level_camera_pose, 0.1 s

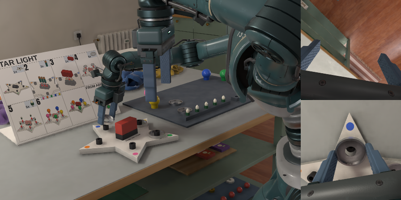R -175 498 1310, -21 97 14, 52 -1 86, 54. L 5 233 777, 0 100 0, -26 0 -97, 110. Base. Camera 562, -2 32 95, 100 5 0
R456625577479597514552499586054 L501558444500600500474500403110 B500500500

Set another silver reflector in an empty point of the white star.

R456625578479597514552499586044
